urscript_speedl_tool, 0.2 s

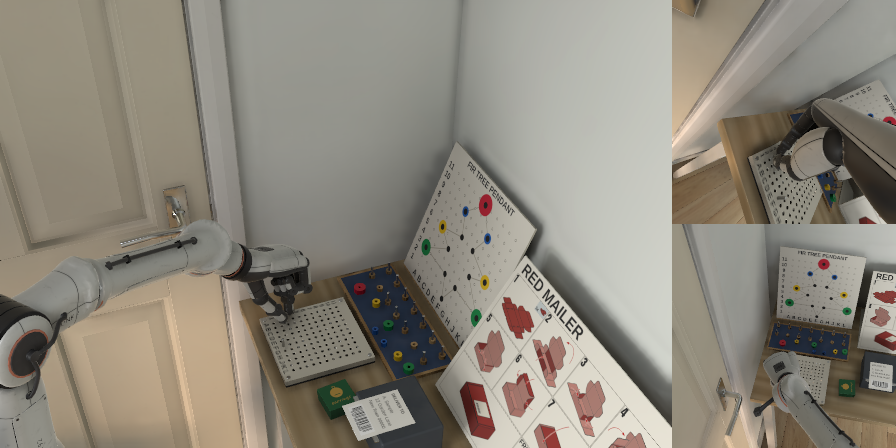R -120 1126 1184, 25 97 -7, 56 -8 82, 0, tips 21 54 177, 23 76 179, 9 64 91, -15 60 82, -31 59 74. Base. Camera 1169, -1 61 79, 100 2 0

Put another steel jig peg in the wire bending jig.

speedl(in_tool([0.001, -0.001, 0.007, 0.00, 0.00, 0.00]), a=5)
rq_move(255)
set_thumb([0.000, 0.000, 0.000])
set_index([0.000, 0.000, 0.000])
set_middle([0.000, 0.000, 0.000])
set_ring([0.000, 0.000, 0.000])
set_little([0.000, 0.000, 0.000])
set_base([0.000, 0.000, 0.00])
